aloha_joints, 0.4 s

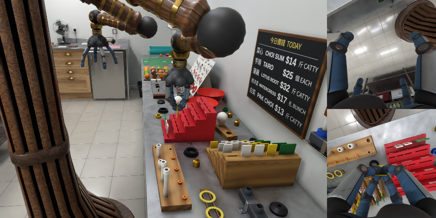R joints 64 69 -118 130 56 -84 67, 449 -215 209, 0 0 -100, 99 11 0, 5, tips 0 -13 178, 12 -1 178, -1 11 179, -12 0 179. L joints -23 63 109 139 -58 -98 -28, 299 503 278, 0 0 -100, 0 -100 0, 195, tips 0 110 179, 110 0 179, 0 -110 179, -110 0 179. Torso joints 620. Base. Camera -86 -1006 602, 46 79 -39, 87 -50 2
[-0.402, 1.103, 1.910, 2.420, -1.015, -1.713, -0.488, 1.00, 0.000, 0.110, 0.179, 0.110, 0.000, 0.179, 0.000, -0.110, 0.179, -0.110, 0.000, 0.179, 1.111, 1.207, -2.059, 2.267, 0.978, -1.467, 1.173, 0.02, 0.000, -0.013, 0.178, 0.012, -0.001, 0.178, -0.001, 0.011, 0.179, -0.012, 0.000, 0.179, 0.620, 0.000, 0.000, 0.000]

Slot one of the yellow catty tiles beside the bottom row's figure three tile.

[-0.401, 1.103, 1.908, 2.423, -1.016, -1.716, -0.491, 1.00, 0.000, 0.110, 0.179, 0.110, 0.000, 0.179, 0.000, -0.110, 0.179, -0.110, 0.000, 0.179, 0.955, 1.129, -2.151, 2.149, 0.879, -1.387, 1.032, 0.00, 0.000, -0.002, 0.172, -0.003, 0.003, 0.169, 0.001, -0.006, 0.168, 0.006, -0.003, 0.168, 0.620, 0.000, 0.000, 0.000]
